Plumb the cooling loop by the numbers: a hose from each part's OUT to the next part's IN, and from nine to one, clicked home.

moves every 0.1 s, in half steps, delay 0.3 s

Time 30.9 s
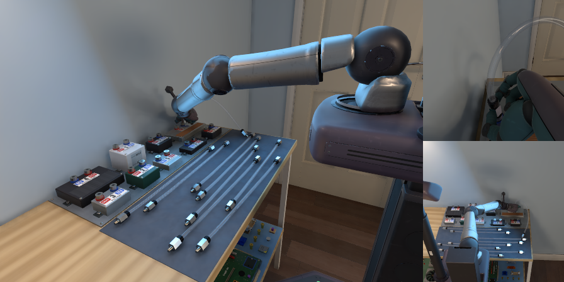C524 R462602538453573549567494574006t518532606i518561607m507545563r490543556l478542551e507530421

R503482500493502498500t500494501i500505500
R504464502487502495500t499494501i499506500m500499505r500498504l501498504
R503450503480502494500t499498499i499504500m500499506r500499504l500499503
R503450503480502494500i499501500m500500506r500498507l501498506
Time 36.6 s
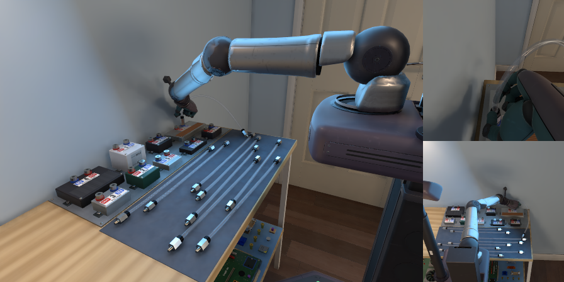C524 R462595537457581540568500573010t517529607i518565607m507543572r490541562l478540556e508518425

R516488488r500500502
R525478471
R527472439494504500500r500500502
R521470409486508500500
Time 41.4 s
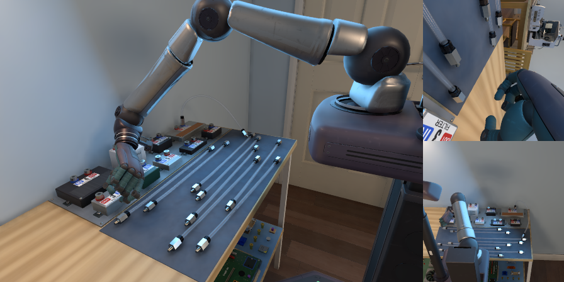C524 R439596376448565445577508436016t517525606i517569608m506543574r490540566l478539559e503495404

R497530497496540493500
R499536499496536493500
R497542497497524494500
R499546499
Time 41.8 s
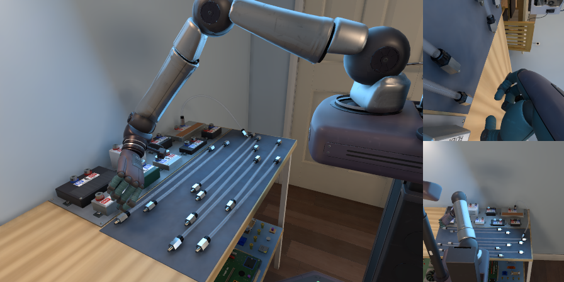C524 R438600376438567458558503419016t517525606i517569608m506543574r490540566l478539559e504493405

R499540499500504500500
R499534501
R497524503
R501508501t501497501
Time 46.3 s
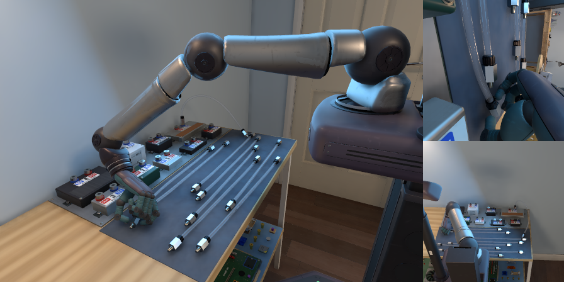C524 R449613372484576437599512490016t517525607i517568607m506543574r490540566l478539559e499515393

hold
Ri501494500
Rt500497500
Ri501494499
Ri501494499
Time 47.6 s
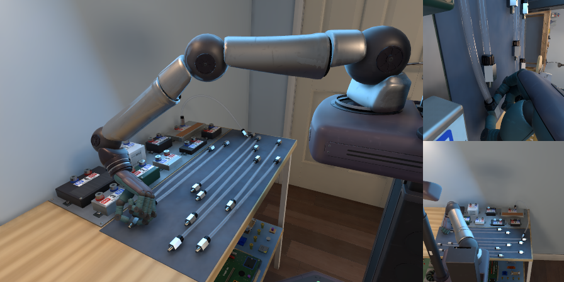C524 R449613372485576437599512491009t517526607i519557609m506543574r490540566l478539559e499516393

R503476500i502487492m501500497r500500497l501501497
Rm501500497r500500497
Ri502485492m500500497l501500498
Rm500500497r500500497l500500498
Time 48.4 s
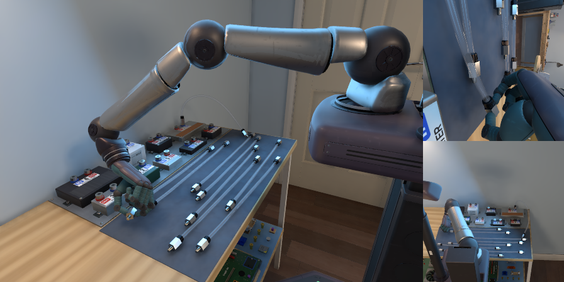C524 R449606372485576437599512491006t518530608i520558609m506543568r490540561l479540555e499509392

R503538503
R503526503
Rm500501499r500501499l500501499
Rt501514491i502484490
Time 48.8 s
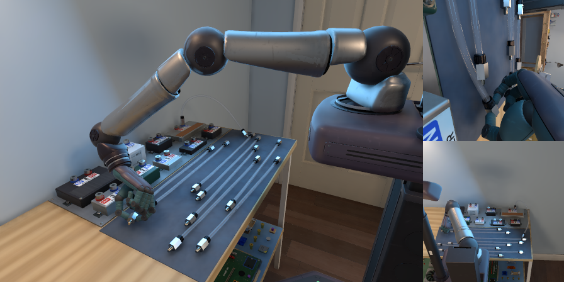C524 R449611372485576437599512491006t518530608i519558609m506544564r490541558l478541552e499512393

Rt502516490i503481488m500501499r500501499
Rt502519488i503479486r500501499
Rt503521485i505477483
R503498500t503524483i505475481
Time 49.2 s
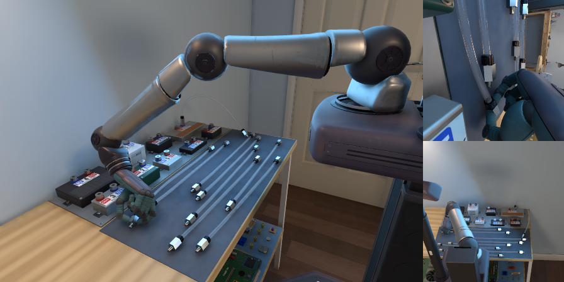C524 R449613373485576437599512491006t517531608i519559609m506544563r490542556l478542551e499515393

hold
hold
hold
R503498500
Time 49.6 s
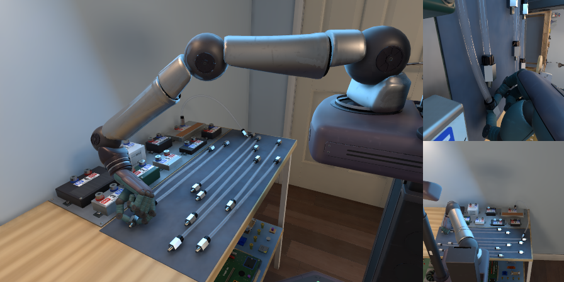C524 R449613373485576437599512491006t517531608i518559609m506545563r490543556l478542551e499515393

hold
hold
hold
Rt503523484i505476482
Rt501512494i502487493
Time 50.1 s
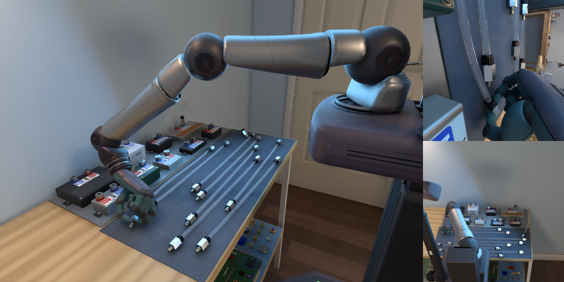C524 R449613373485576437599512491006t517531608i519559610m506545563r490543556l478542551e499515393

Rt500499500i500499500
Rt500497500i500502500
Rt500495500i499505500
Rt499489498i499514498m500499503r500499502l500499502
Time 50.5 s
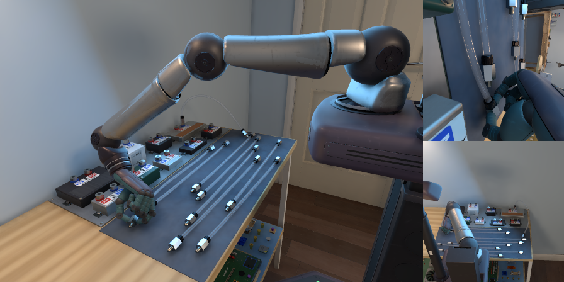C524 R449612373485576437599512491006t517531609i519559610m506545563r490543556l478542551e499515393

Rt498485500i498518498m500499507r500499504l500499503
Rt498491499i498513498m500498507r500497505l501498505
Rt500497499i499505499m500500506r500499506l501499503
Rm500500505l501498503
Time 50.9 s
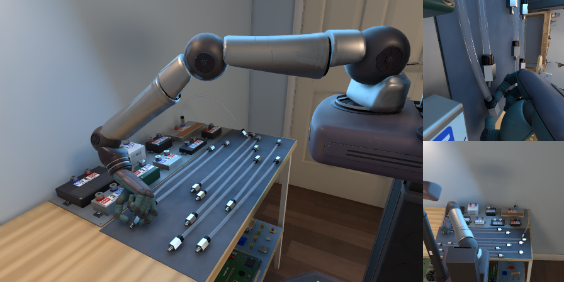C524 R449613373485576437599512491019t517522608i518568609m506544564r490542557l478541552e499515393

Rt501502499i500499500r500500504l501499503
hold
Rr500500502l500500502
hold
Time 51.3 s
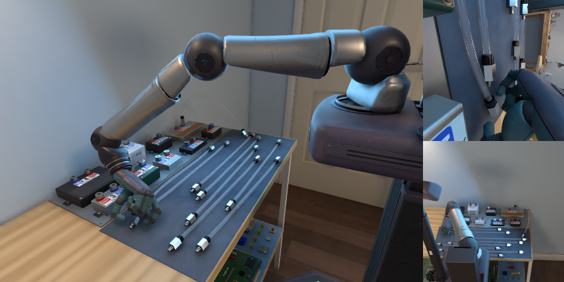C524 R449613373485576437599512491029t516516607i516577607m506543573r490541563l479539557e499515393

Rl500500501
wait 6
R503488500m500500501
R504474499
R506462500497508503500
R506458500494520503500
R507462502490534504500
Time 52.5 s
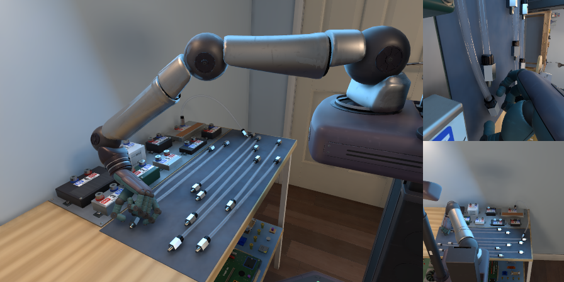C524 R449612373485576437599512491027t516518606i516576607m506543574r490541566l479539559e499515393

R507466499487540504500
R507468499486544502500
R506468497486544502500
R506474497489534502500
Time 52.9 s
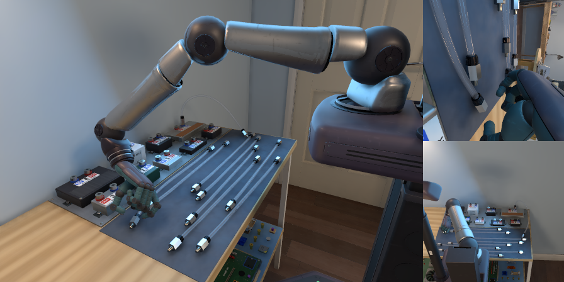C524 R449606372478574436597513481027t516518606i516576607m506543575r490541566l479539559e500506395

R504484499494520503500
hold
hold
hold
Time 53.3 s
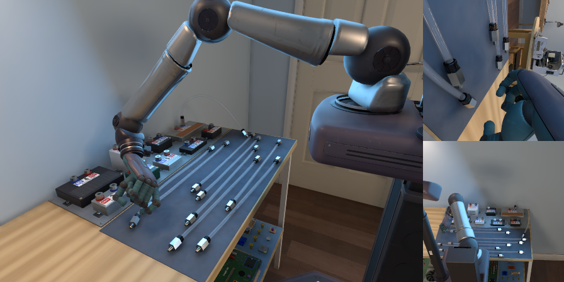C524 R449601372461569439589512457027t516518606i516576607m506543575r490541566l479539559e503495400

R500514503501486499500t500505500i500495500
R498530504504472499500
R496546504507462496500i500495500
R497548503509462497500i501496500
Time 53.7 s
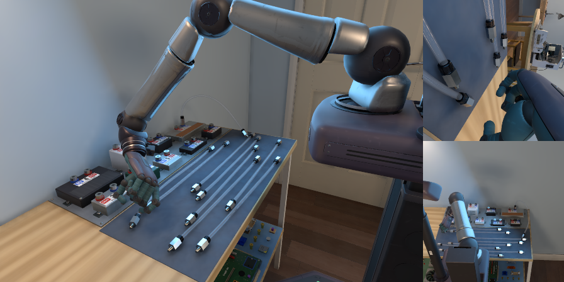C524 R449600372459568439588512454027t516518606i516576608m506543575r490541566l479539559e503494401

R500548503506474497500
R501542501t500501500i500498500
R501528501i500498499
R501512501t501507498i501492497m500500498r500500498l500500498
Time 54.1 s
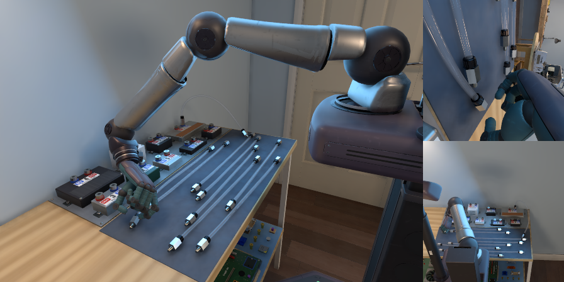C524 R449608372473571435596512473019t516523606i517570608m506543575r490541566l479539559e500505398

Rt501502499i501497499m500500499r500499500l501500500
Rt501500500i500502501m500501500r500500501l500500501
Rt500498501i499505502m500500501r500500501l500500501
Rm500500501
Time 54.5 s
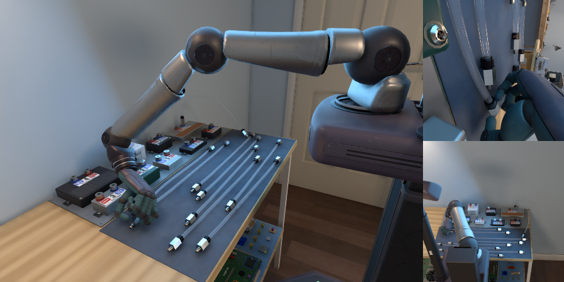C524 R449613373475571434596512476012t517527606i518565606m506543574r490540565l479539559e500512397

Rt500504501i500496501
R503500500501498501500
R503504503t500504500i500495500
Rt500503500i501495500
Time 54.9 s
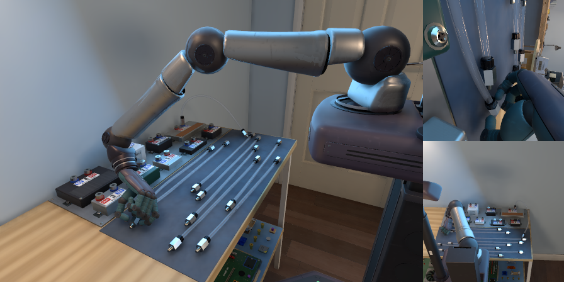C524 R449613373475571434596512476015t517525606i517568608m506543574r490540566l479539560e500512398

Ri501495500
Rt500497500i501495500
Rt501503498i501495497m500500499
Rt502514492i503486491m500500497r500500497l500501498
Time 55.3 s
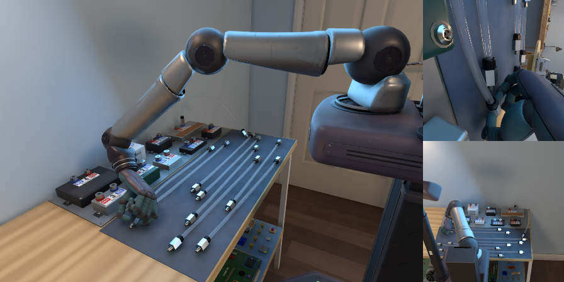C524 R449613373476572435597512477008t517530607i518563608m506543574r490540566l479539559e500513397

Rt503525486i505480485l501500497
Ri504480487m500500497r500500497l501501497
R503498500t503525485i505478485m500500497r500500497l501501498
R503490500t502522486i504481487m500500497r500500497l501500498
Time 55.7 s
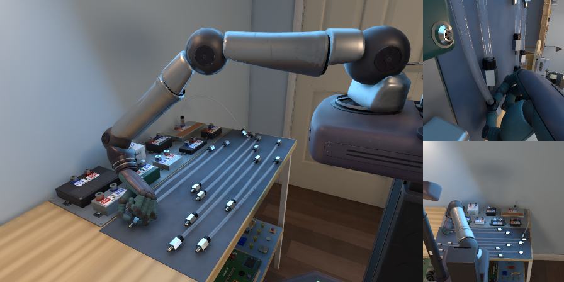C524 R449613373476572435597512477007t518530606i519560607m506543572r490540564l478539558e500513397

R503478500t502520488i504483489m500500497r500500497l500500498
R503462500t500515491i503486492m500500497r500500497l500500498
R503452500t499511493i502489494m500500497l500500498
R503460500t499509494i502490495m500500497r500501497l500501498
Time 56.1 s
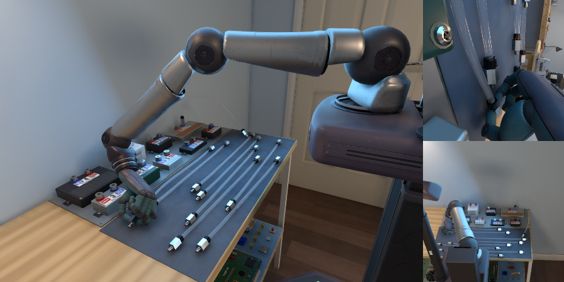C524 R449613373475572435597512477005t519532607i518560607m507543569r490540561l479540555e500513397

Rm500500497l500501498
R503492500i502490494m500501498
Rm500501498r499501499l500501499
hold
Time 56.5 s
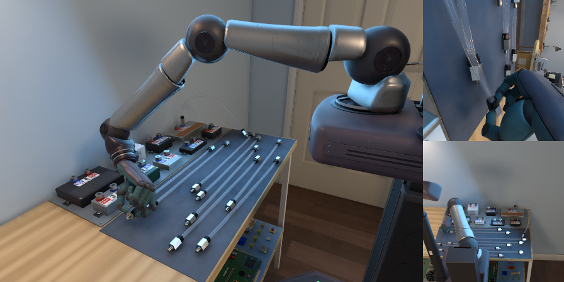C524 R449606373475572435597513477005t519532607i518561608m507543565r491541558l479541553e500507397

hold
Rm500501500r500502499
R511480495
R527450485
R551420469
R574408456500498500500
